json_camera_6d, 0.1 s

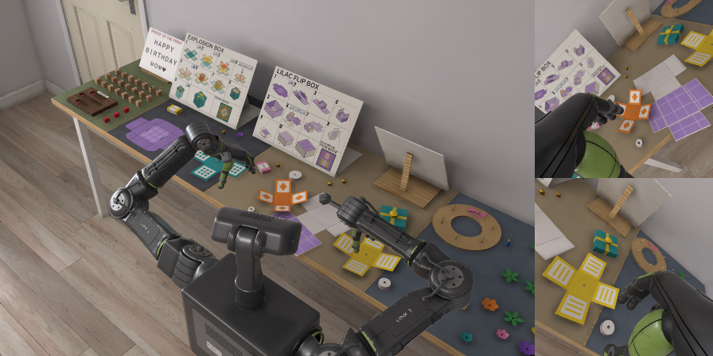R 273 181 1590, 1 78 63, 67 -47 58, 54, tips 15 13 124, 24 82 125, 6 82 125, -10 40 66, -21 39 60. L -93 -2 1714, 2 77 64, -79 40 -47, 96, tips 15 12 123, 21 -106 124, 4 -106 125, -13 -107 122, -28 -104 102. Base. Camera 1340, -1 -78 -63
{"right": {"position": [0.273, 0.181, 1.590], "rotation": [-0.745, -0.415, 0.522, 0.667, -0.471, 0.577], "gripper": 0.054, "thumb": [0.015, 0.013, 0.124], "index": [0.024, 0.082, 0.125], "middle": [0.006, 0.082, 0.125], "ring": [-0.010, 0.040, 0.066], "little": [-0.021, 0.039, 0.060]}, "left": {"position": [-0.093, -0.002, 1.714], "rotation": [0.618, 0.492, -0.613, -0.786, 0.403, -0.469], "gripper": 0.096, "thumb": [0.015, 0.012, 0.123], "index": [0.021, -0.106, 0.124], "middle": [0.004, -0.106, 0.125], "ring": [-0.013, -0.107, 0.122], "little": [-0.028, -0.104, 0.102]}, "base": [0.000, 0.000, 0.000]}

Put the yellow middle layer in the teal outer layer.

{"right": {"position": [0.302, 0.212, 1.615], "rotation": [-0.745, -0.416, 0.521, 0.667, -0.473, 0.575], "gripper": 0.051, "thumb": [0.015, 0.014, 0.124], "index": [0.024, 0.080, 0.125], "middle": [0.006, 0.081, 0.125], "ring": [-0.010, 0.040, 0.066], "little": [-0.021, 0.039, 0.059]}, "left": {"position": [-0.093, -0.002, 1.714], "rotation": [0.618, 0.492, -0.613, -0.786, 0.403, -0.469], "gripper": 0.096, "thumb": [0.015, 0.012, 0.123], "index": [0.021, -0.106, 0.124], "middle": [0.004, -0.106, 0.125], "ring": [-0.013, -0.107, 0.122], "little": [-0.028, -0.104, 0.102]}, "base": [0.000, 0.000, 0.000]}
